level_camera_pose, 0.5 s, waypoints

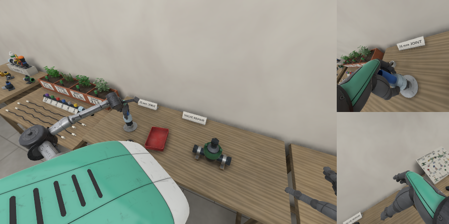R 366 432 174, -19 37 91, 91 -28 31, 96, tips 15 -12 123, 21 106 124, 4 106 125, -13 107 122, -28 104 102. L -276 635 670, 0 100 0, 18 0 -98, 35, tips 15 -22 124, 23 -72 126, 6 -72 125, -10 -40 61, -21 -40 55. Base. Camera 748, -2 68 73, 100 4 0
R592608294481537591591472531096t500500500i500500500m500500500r500500500l500500500 L431659417500600500518500402035t500500500i500500500m500500500r500500500l500500500 B500500500

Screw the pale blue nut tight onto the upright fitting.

L431659417500600500423500437020t501480496i499511498m500510497r500499496l500499497
